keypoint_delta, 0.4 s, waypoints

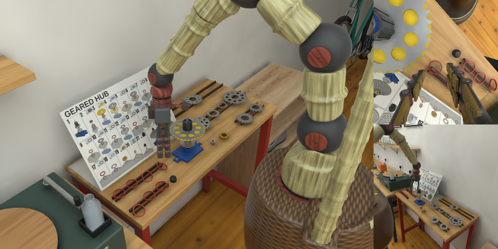R -87 828 962, -1 99 -13, 9 -12 -99, 48. Base. Camera 919, 0 60 80, 100 1 0

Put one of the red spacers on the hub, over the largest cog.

R499542499502501498493499497 B500500500
